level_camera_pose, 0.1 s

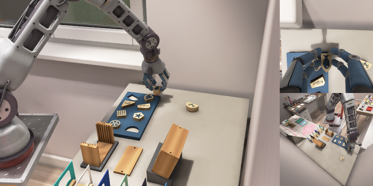R 34 711 1195, 14 96 23, 95 -7 -31, 23, tips 19 -19 147, 18 20 147, -18 21 148, -18 -22 147. Base. Camera 785, -3 53 85, 100 6 0
R509678549514596523595493469023t500500500i500500500m500500500r500500500 B500500500

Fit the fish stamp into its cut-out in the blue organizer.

R499677550503597525600496503023i500500499m500495499r500506499
